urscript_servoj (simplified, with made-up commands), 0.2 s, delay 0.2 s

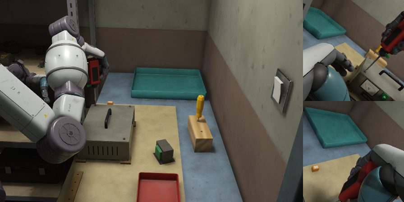R joints 44 31 -42 134 21 -106 53, 535 -70 1050, 1 1 -100, 100 3 1, 35, tips 23 28 153, 34 84 154, 9 84 154. L joints -12 32 -14 130 54 -31 43, 415 44 936, 7 -92 -39, -100 -7 0, 105, tips 21 5 153, 30 -121 155, 6 -121 154. Torso joints 554. Base. Camera 76 -1203 1549, 50 74 -45, 84 -54 3
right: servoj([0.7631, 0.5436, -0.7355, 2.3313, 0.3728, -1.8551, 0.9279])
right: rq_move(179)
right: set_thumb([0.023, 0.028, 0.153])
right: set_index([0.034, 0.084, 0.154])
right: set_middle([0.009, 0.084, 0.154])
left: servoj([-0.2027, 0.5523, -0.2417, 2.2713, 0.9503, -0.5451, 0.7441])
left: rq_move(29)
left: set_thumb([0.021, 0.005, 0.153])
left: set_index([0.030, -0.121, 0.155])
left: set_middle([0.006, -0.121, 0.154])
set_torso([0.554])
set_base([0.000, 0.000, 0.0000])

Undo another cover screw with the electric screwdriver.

right: servoj([0.7490, 0.5480, -0.7453, 2.3182, 0.3581, -1.8310, 0.9251])
right: rq_move(211)
right: set_thumb([0.025, 0.064, 0.142])
right: set_index([0.032, 0.067, 0.149])
right: set_middle([0.008, 0.068, 0.148])
left: servoj([-0.1942, 0.5505, -0.2406, 2.2713, 0.9489, -0.5505, 0.7476])
set_torso([0.553])
